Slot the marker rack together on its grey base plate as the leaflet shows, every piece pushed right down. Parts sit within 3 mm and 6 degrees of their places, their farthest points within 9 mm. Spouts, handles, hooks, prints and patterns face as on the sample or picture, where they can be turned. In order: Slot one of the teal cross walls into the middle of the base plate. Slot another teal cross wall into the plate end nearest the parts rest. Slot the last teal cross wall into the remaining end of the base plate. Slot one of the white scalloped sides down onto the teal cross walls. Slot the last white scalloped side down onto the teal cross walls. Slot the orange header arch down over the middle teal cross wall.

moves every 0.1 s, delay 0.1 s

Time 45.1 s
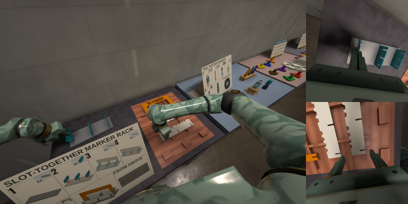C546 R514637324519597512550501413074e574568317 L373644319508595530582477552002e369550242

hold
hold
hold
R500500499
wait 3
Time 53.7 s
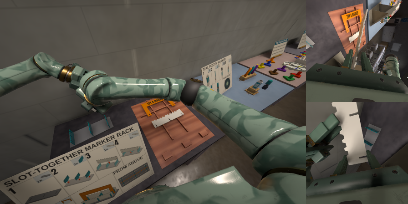C546 R433580326443573537567568469054e533557319 L438581348577563510564424490021e386539271

hold
L500499500
R500499500501501501500
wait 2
R501499499501500501520
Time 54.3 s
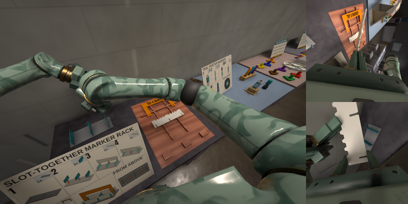C546 R432580326443573537567567469054e533557319 L438581348576564510565425489003e386539271

hold
hold
hold
R503497498
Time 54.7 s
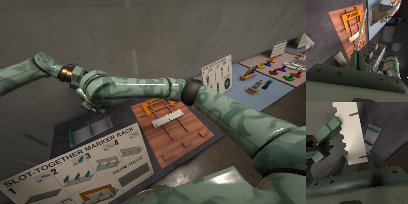C546 R433580326443573537567568470074e533557319 L438581348577563510564424490003e386539271

R507491496
R514484496500501499500 L498498499501501501500
R522481497499502498500 L494495498503503503500
R524490509499504495500 L489492496505505505500
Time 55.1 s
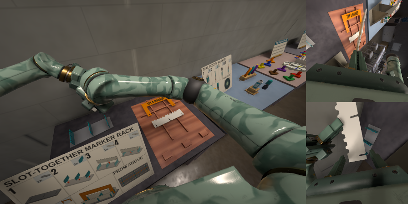C546 R436576325443573538567568469074e535555320 L438581348576564510565424489003e386539271

R519509528499507492500 L484489494507508507500
R514522541498508491500 L478487494508510509500
R513526544498508491500 L475487494509510509500
R517527541499509490500 L475490494510511510500
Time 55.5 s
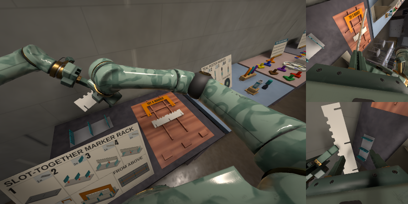C546 R444579335454579541570560462074e539552322 L431576346570571508570433474003e385534269

R521530536499511488500 L475495493510512511500
R525532529498512487500 L474502493510511510500
R528533520498511487500 L475509494510511510500
R531533511498511487500 L475518495510511510500
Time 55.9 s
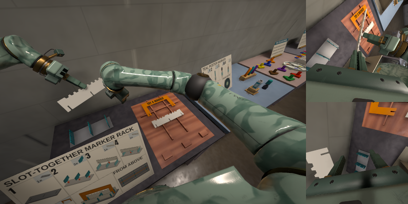C546 R453592352476587544572546449074e538553321 L419574344560579509572450452003e382529266

R535533502499512487500 L475526494509511511500
R536533496499512487500 L476535494509511510500
R537532493498512487500 L476542495510510510500
R537532491497512487500 L477546496509510509500
